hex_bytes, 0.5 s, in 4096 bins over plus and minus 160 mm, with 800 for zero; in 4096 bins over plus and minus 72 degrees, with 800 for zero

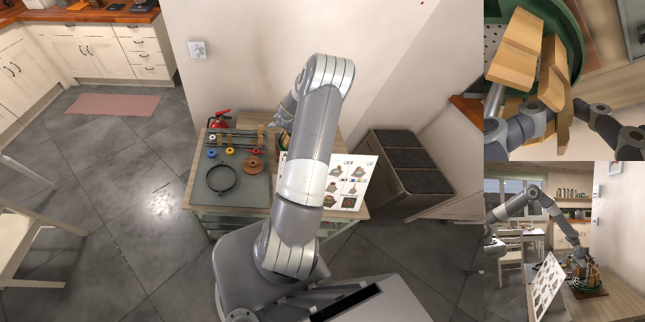R 259 774 782, 20 88 43, -84 -8 54, 10, tips 0 -18 175, 30 98 176, 0 15 177, -30 98 176. Base. Camera 908, 0 81 58, 100 0 0

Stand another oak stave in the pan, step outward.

8507F188A800800800FFF800800800800800800800800800800800800800800800
